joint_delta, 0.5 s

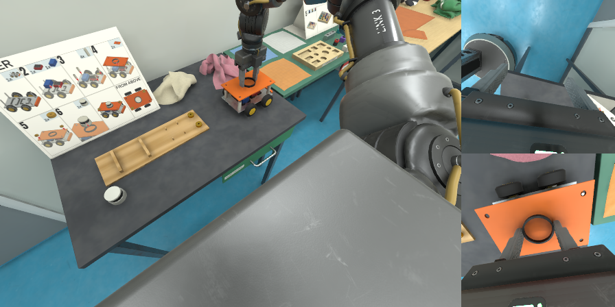R joints 113 44 -130 77 -71 21 -60, 574 -466 883, 0 0 -100, 3 -100 0, 57. L joints 135 52 -132 116 -74 21 -118, 450 400 962, 0 0 -100, 100 9 0, 110. Torso joints 643. Base. Head -36 58. Camera 107 -41 1325, 43 -31 -84, -58 -81 0

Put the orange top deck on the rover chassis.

R494501504499501496500490
